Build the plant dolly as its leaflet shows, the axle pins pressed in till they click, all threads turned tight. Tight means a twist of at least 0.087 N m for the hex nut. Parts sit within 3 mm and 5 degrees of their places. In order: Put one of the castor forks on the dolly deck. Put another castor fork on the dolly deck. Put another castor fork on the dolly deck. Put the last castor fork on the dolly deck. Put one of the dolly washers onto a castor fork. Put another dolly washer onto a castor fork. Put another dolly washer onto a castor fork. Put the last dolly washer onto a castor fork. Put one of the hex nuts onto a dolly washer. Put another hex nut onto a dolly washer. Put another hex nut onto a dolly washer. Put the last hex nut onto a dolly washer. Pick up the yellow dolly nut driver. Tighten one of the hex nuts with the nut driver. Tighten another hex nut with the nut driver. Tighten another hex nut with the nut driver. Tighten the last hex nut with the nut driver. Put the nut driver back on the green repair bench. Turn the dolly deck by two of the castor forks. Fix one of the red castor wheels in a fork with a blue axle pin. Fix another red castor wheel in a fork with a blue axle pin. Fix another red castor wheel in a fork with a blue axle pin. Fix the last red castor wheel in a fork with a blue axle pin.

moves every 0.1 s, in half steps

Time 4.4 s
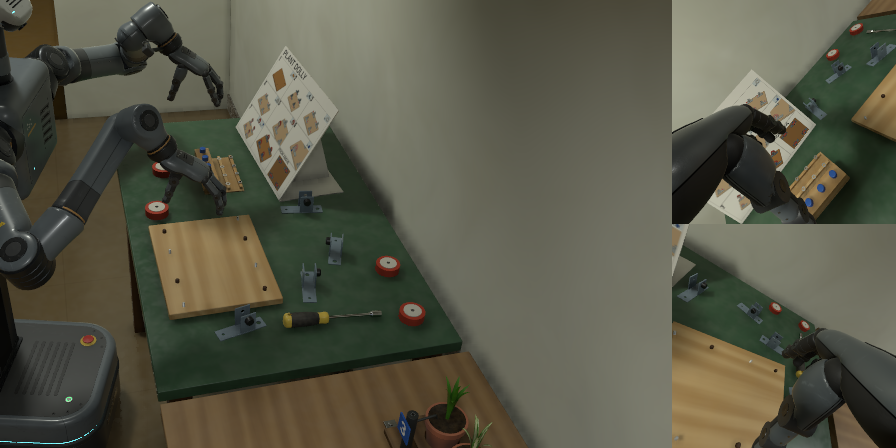C536 R444753610500600500600500503096t517487622i529606624m506607625r482607621e374751544 L429742708499600500400499497096t517513622i529394623m506393625r482393621e371747774

hold
B502500505
B508500517
R501500501 L501500501 B516500535
L504502504 B522501552
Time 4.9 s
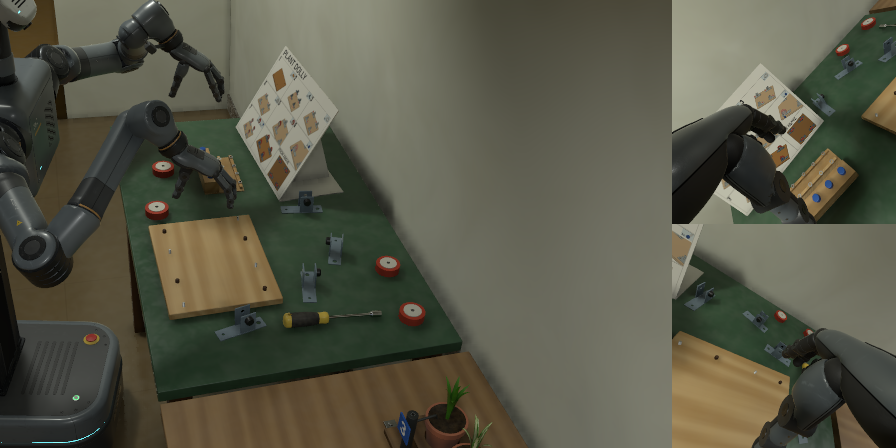C536 R448753615500600500600500508096t517487622i529606624m506607625r482607621e382751547 L429741713500600500400499493096t517513622i529394623m506393625r482393621e369747776

R507502507 B527502563
L500502506 B530502568
B531502567
B529502564
R499500499 B525502556
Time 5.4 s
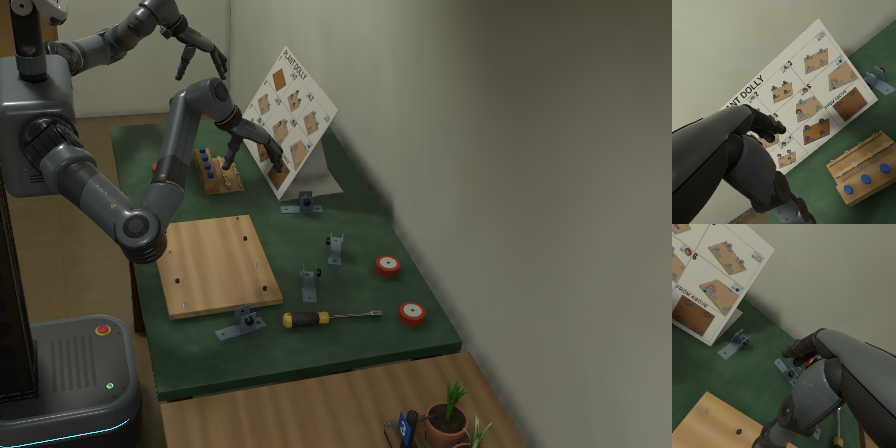C536 R472753657499600500594501534096t517487622i529606623m506607625r482607621e423750570 L427742746499600499406499466096t517513622i529394623m506393625r482393621e354748789

B520501543
B513501527
R497498494 L499498496 B506500512
R497498491 L499498493 B501500509
B499500519
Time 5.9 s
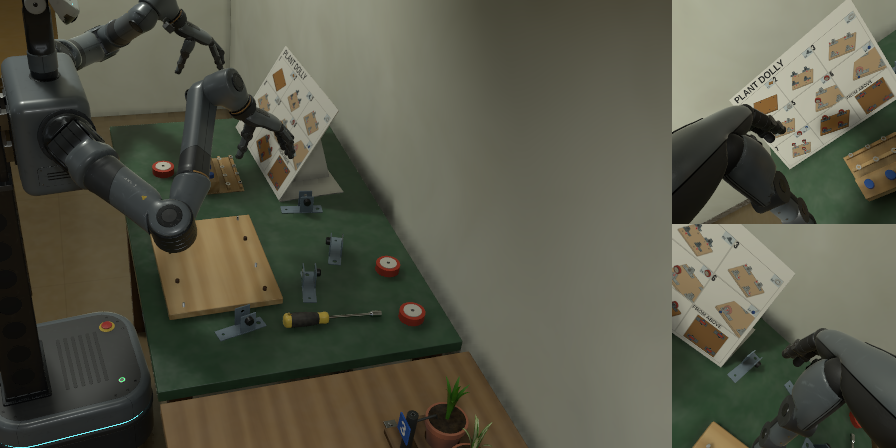C536 R477753669500600500591501541096t517487622i529606623m506607625r482607621e437750581 L425742754499600499409499459096t517513622i529394623m506393625r482393621e347748793

R499500501 B499500538
B500500554
L499500507 B500500565
R499500504 L499500504 B500500570
B500500573
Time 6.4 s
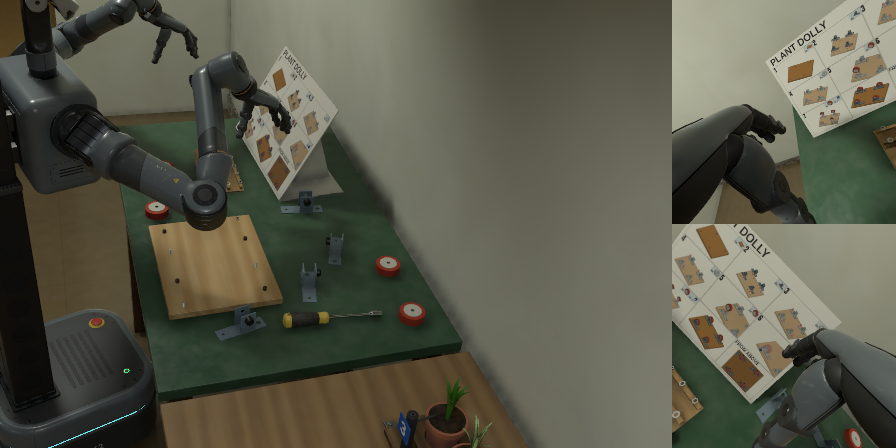C536 R472753700500600500580501561096t517487622i529606623m506607625r482607621e451751602 L403742771499600499420499440096t517513622i529394623m506393625r482393621e322748792

R499498499 B500500572
B500500568
B500500560
B500500549
B500500536
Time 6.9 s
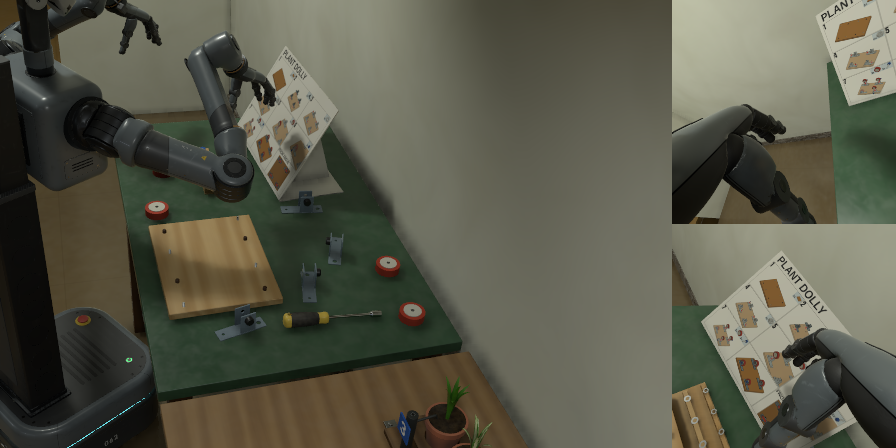C536 R461753727500600499565501576096t517487622i529606623m506607625r482607621e463750632 L378742783500600499434499425096t517513622i529394623m506393625r482393621e291748785

R503500497 B500500521
R503500497 L503500497
R504500496
R501500496
L501498499
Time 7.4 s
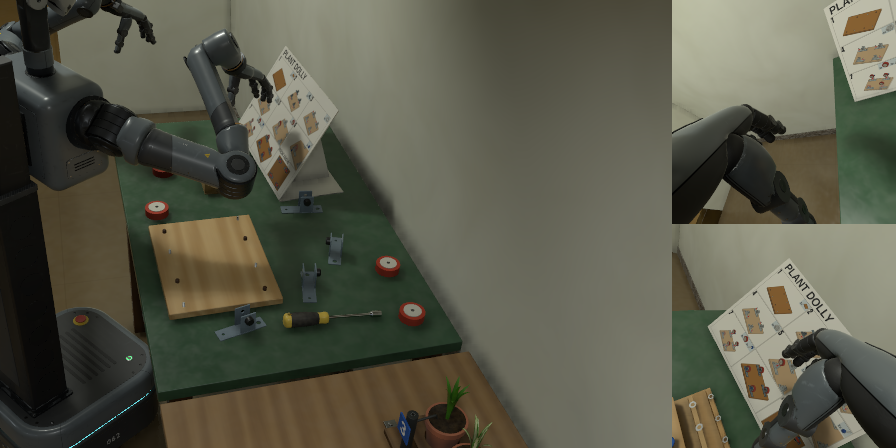C536 R459753731500600500562500578096t517487622i529606623m506607625r482607621e464751636 L374742784500600499437499422096t517513622i529394623m506393625r482393621e287748783

hold
hold
hold
Rm500496500
Rm500476498r501485501
Rm500450481r504457493
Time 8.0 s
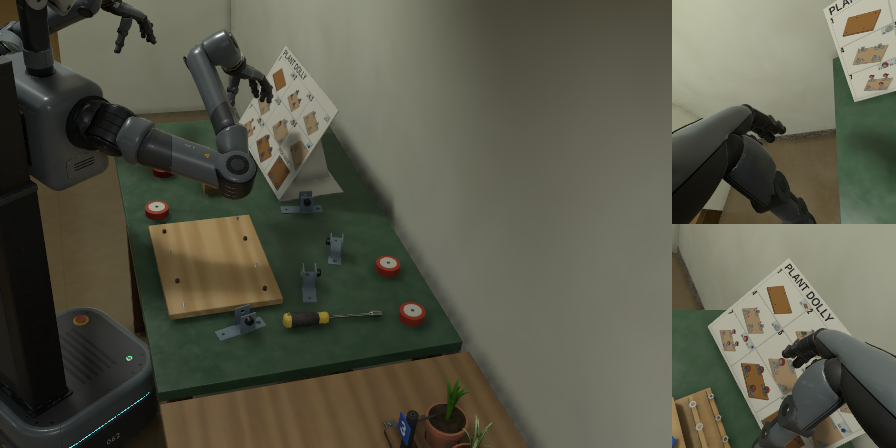C536 R459753731500600500562500578096t517487622i529606623m506598625r482603622e464751635 L375742784500600499437499422096t517513622i529394623m506393625r482393621e287747783

Ri500499500m500446457r505439466
Rm500467458r503453449
Rm500488475r501479459
hold
Rm500499495r500499494
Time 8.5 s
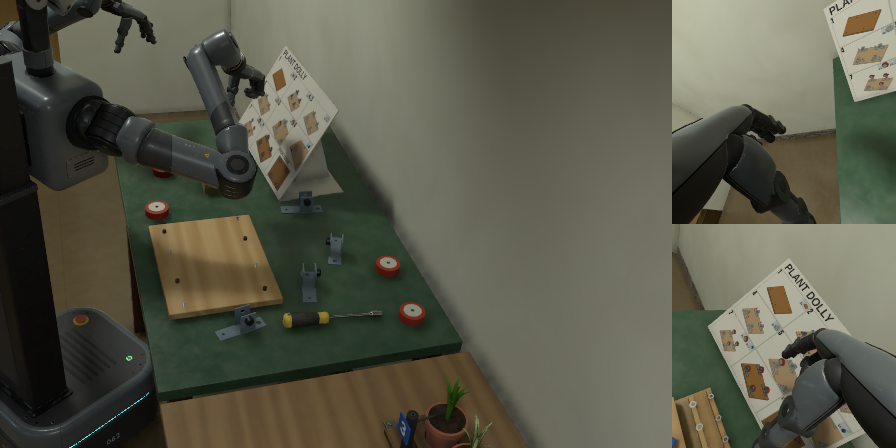C536 R459753731500600500562500578071t517487622i529605624m506544579r487539571e464751636 L374742784500600499437499422096t517513622i529394623m506393625r482393621e287747783

R501500499t500501500i499496501r500501496
R510504487501496501500t500507502i499488502
R524510470501492504500t500512502i498484501
R541518454501488507500t500514501i499487500
R554526438501484507500i499490499
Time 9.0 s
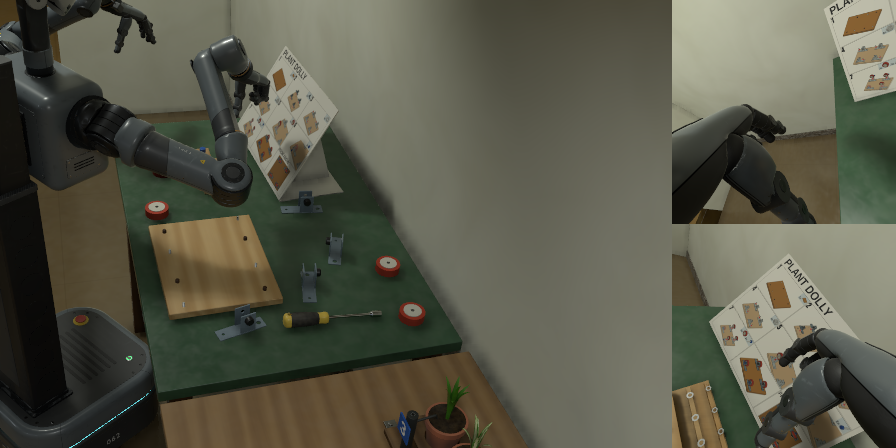C536 R464755726497600500558502582052t517498625i527589625m506544575r487540567e461753627 L374742784500600499437499422096t517513622i529394623m506393625r482393621e287747783

R561528431503480509500i500495500
R561528431501480510500t500505499
R561528431501480510500t500501500i500496500
R561530431500480508500t500513501i499485499m500500498r500500498
R561530431500480508500t500502500i500500501m500499500r500500499
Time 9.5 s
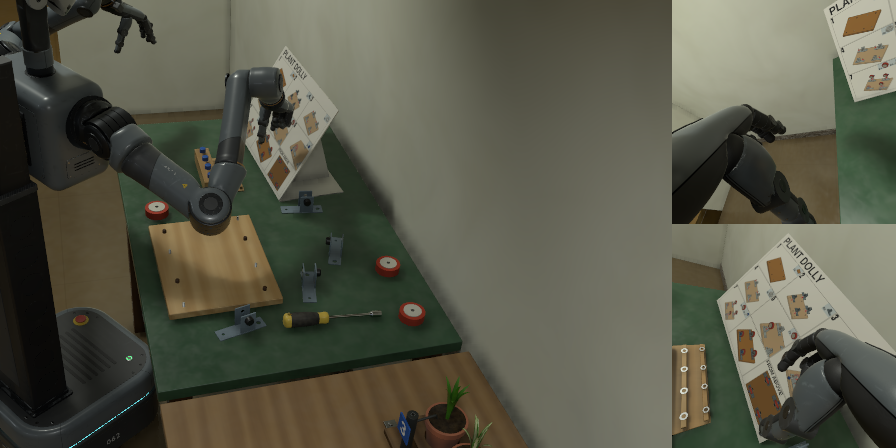C536 R480763707488599501541504591037t517507624i526578625m506544575r487540566e452762612 L374742784500600499437499422096t517513622i529394623m506393625r482393621e287747783

R561528431501480510500t500501499i501505500r500500501
R561528431501480510500t500499499i501507500m500500501r500500501
R560528433501480507500
R560528433501480507500i500501500
R561528431501480510500
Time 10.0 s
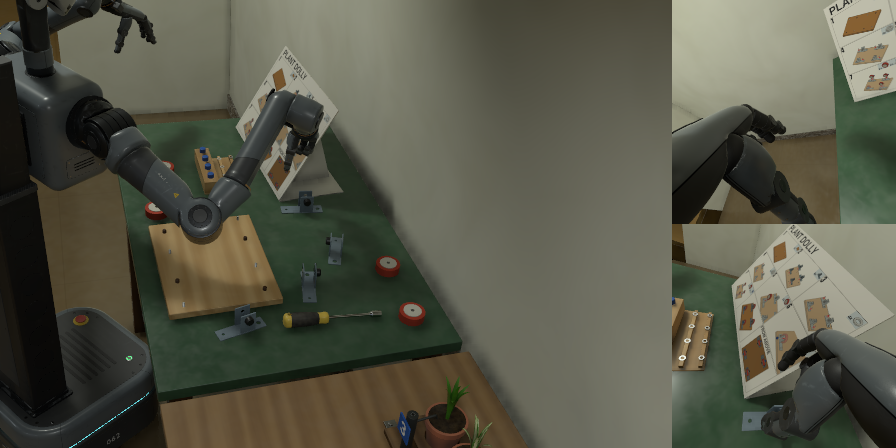C536 R496771688479598501523504597037t517510623i527583625m506544575r487540567e448766608 L374742784500600499437499422096t517513622i529394623m506393625r482393621e287747783

R563532435501480510500t500499500
R563538444501478510500
R551546481500480508500
R537554526499484507500
R519548545499488504500
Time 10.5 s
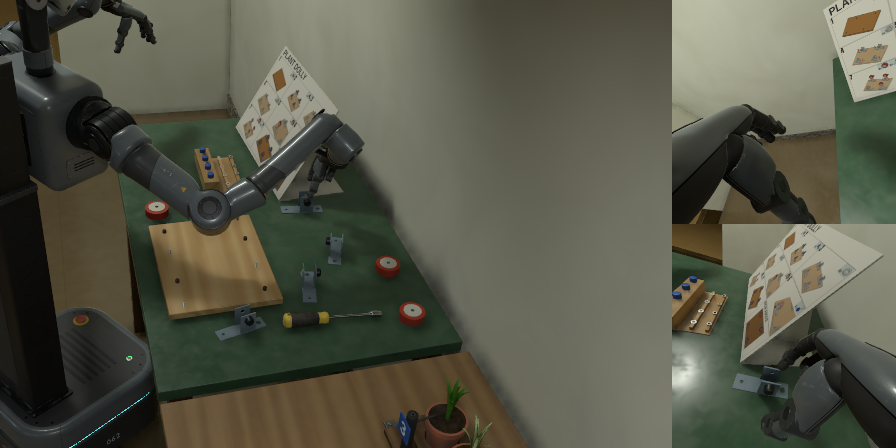C536 R510782679470595497505505600037t517509623i527583625m506544575r487540567e453763615 L375742784500600499437499422096t517513622i529394623m506393625r482393621e287747783

R507532541
R501516524500498500500
hold
hold
hold
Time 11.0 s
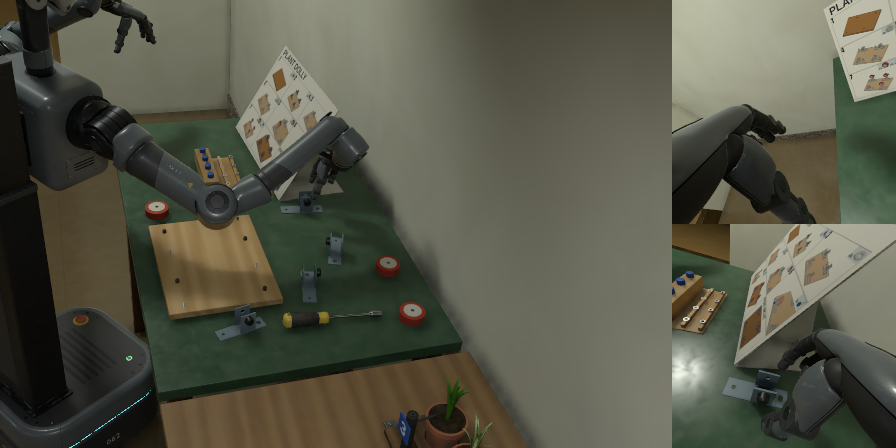C536 R511787685469595496502505600038t517509623i527583625m506544575r487540567e455763620 L374742784500600499437499422096t517513622i529394623m506393625r482393621e287747783

R499512510
R494526520
R490540521
R486548517
R484542510
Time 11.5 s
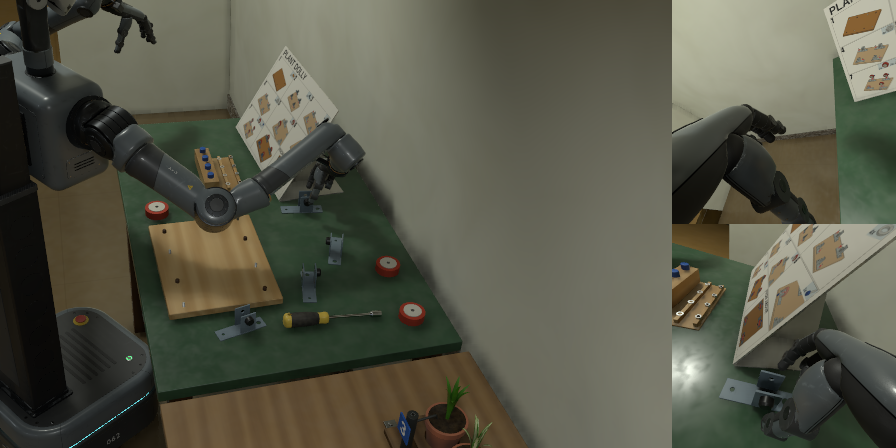C536 R510793689469595496502505600038t517509623i527583625m506544575r487540567e454767621 L374742784500600499437499422096t517513622i529394623m506393625r482393621e287747783

R486530503
R493516499
hold
hold
Rt500505500i500495500
hold
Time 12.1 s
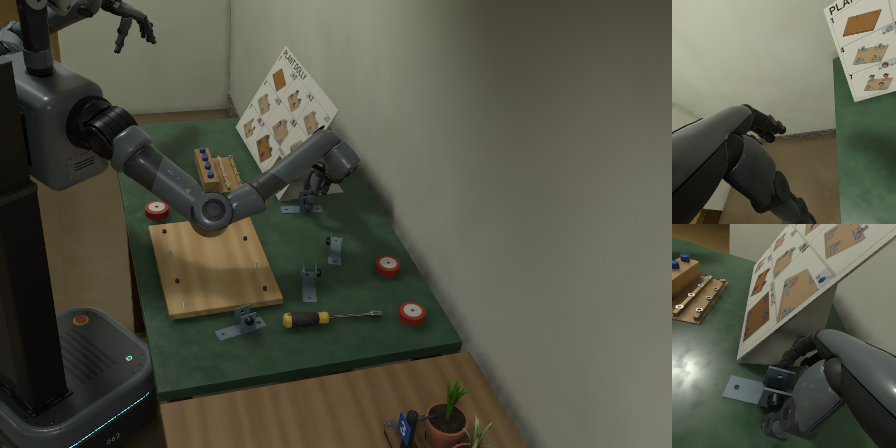C536 R508799689469595496502505600037t517509623i527583625m506544575r487540567e452769620 L374742784500600499437499422096t517513622i529394623m506393625r482393621e287747783

Ri500495500
Rt500503500i500495500
Rt500503500i500495500
Rt500503500i500495500
Rt500504500i500495500
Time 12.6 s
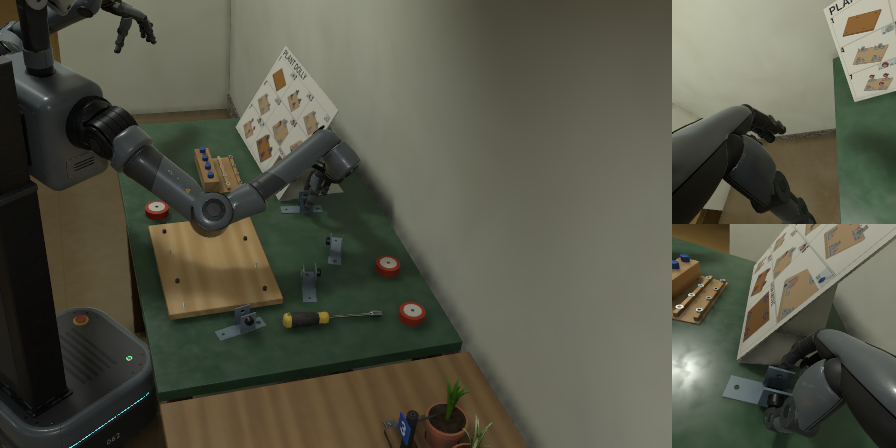C536 R508799689469595496502505600026t517516623i526574625m506544575r487540567e452769620 L374742784500600499437499422096t517513622i529394623m506393625r482393621e287747783

Rt500504500i500495500
Rt499500500i500499500
Rt501517497i499484495m500500498r500500498
Rt503533490i497468487m500500497r500500497
Rt505545482i496459479m500500497r500500497
R501492499t506541485i497463482m500500497r500500497
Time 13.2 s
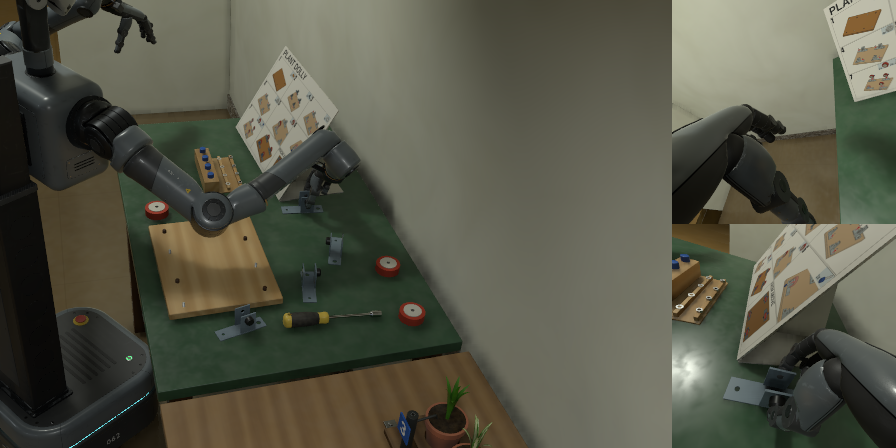C536 R508799689469595496502505600020t514520623i526569624m506544572r487540564e452769620 L374742784500600499437499422096t517513622i529394623m506393625r482393621e287747783

R507476493t507534489i497468486m500500497r500500497
R509458477501502499500t510526493i498474491m500500497r500500497
R506444455t510519496i499480494m500500497r500500497
R498428446500510492500t509525494i498476492m500500497r500500497
R486412457499526479500t507530491i498471489m500500497
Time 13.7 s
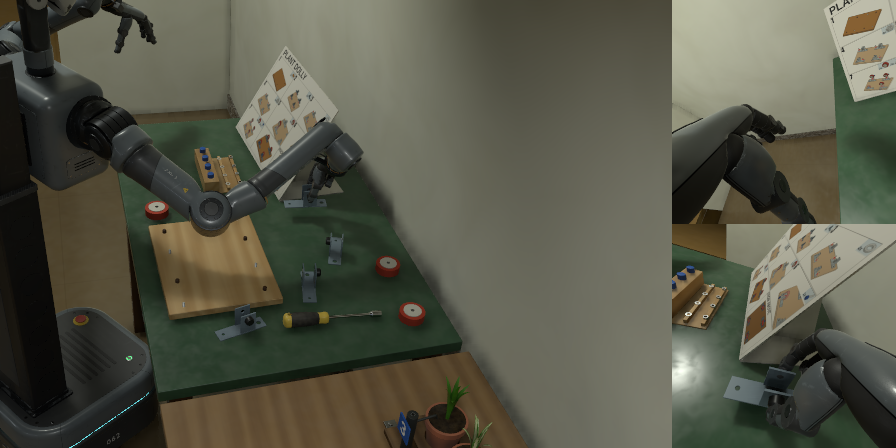C536 R509789683470595497504504600021t516519623i526570624m506544568r487541560e452766615 L375742784500600499437499422096t517513622i529394623m506393625r482393621e287747783

R468418476499536470500t505535489i497467487m500500497r500501498
R451442490499538467500t506539486i497464484m500500497
R448468498497534472500t508542484i497461481m500501498r500501499
R456486501499524479500t510544482i497460479r500501499
R470496501499514487500m500501499r500501499
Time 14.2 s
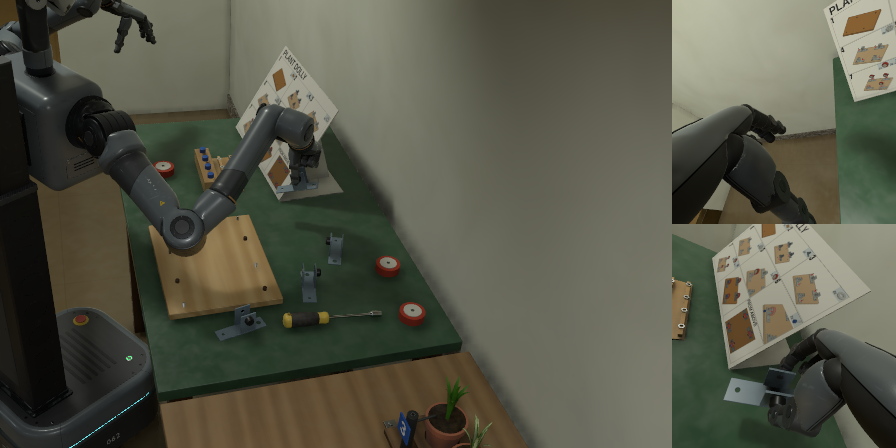C536 R500774678497600501535500594020t514520623i526569624m506545564r487542557e439769599 L374742784500600499437499422096t517513622i529394623m506393625r482393621e287747783

hold
hold
hold
hold
hold
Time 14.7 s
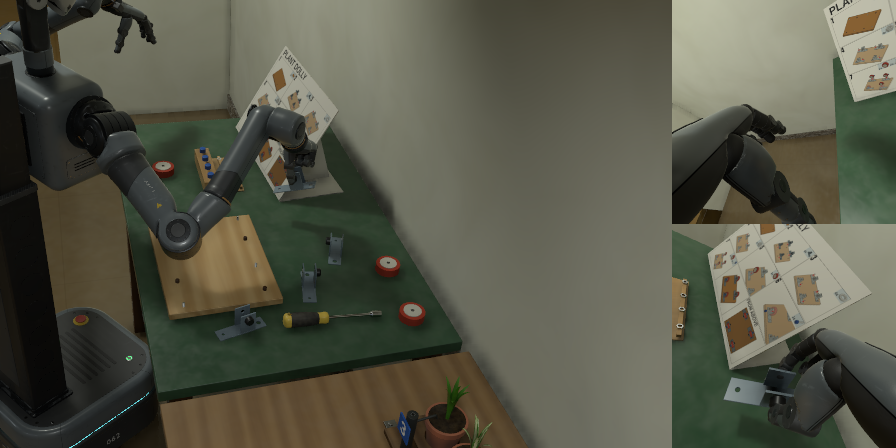C536 R498774678500600500538500592020t514520623i526569624m506545563r486543556e438770598 L375742784500600499437499422096t517513622i529394623m506393625r482393621e287747783

B493500509
B482500525
R496496499t512544482 L494498497 B469499544
B459498558
R492494500 L490496496 B453497566
